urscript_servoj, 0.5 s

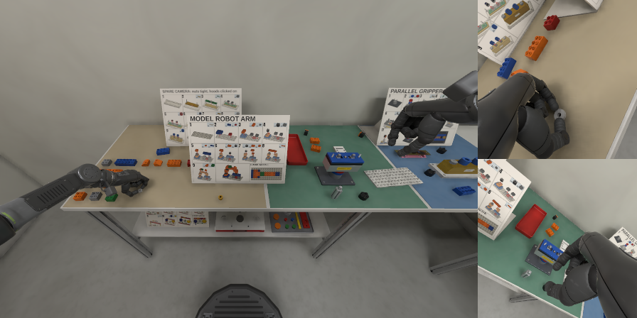R joints 84 84 -50 123 85 -89 38, 370 -366 1214, 0 0 -100, 100 -1 0, 10, tips 15 29 125, 15 64 126, 6 43 74, -10 40 66, -21 39 59. L joints 49 63 -69 69 107 -38 -46, 500 434 843, 0 0 -100, -83 55 0, 5, tips 18 -31 107, 18 -60 108, 6 -44 70, -10 -40 62, -21 -39 56. Torso joints 374. Base. Head 0 45. Camera 73 0 1469, 71 0 -71, 0 -100 0
servoj([1.4581, 1.4721, -0.8740, 2.1479, 1.4760, -1.5594, 0.6618]) # right
rq_move(229) # right
set_thumb([0.015, 0.029, 0.125]) # right
set_index([0.015, 0.064, 0.126]) # right
set_middle([0.006, 0.043, 0.074]) # right
set_ring([-0.010, 0.040, 0.066]) # right
set_little([-0.021, 0.039, 0.059]) # right
servoj([0.8575, 1.1003, -1.2055, 1.2025, 1.8659, -0.6717, -0.8074]) # left
rq_move(241) # left
set_thumb([0.018, -0.031, 0.107]) # left
set_index([0.018, -0.060, 0.108]) # left
set_middle([0.006, -0.044, 0.070]) # left
set_ring([-0.010, -0.040, 0.062]) # left
set_little([-0.021, -0.039, 0.056]) # left
set_torso([0.374])
set_base([0.000, 0.000, 0.0000])
set_head([0.0009, 0.7844])

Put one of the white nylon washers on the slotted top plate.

rq_move(230) # right
set_thumb([0.016, 0.029, 0.125]) # right
set_little([-0.022, 0.040, 0.059]) # right
servoj([0.9361, 1.1563, -1.2576, 1.4638, 1.6282, -0.6627, -0.4493]) # left
rq_move(255) # left
set_thumb([0.018, -0.034, 0.105]) # left
set_index([0.019, -0.056, 0.106]) # left
set_middle([0.007, -0.044, 0.065]) # left
set_ring([-0.010, -0.041, 0.058]) # left
set_little([-0.020, -0.040, 0.054]) # left
set_base([0.000, 0.000, -0.0001])
set_head([-0.0004, 0.7844])
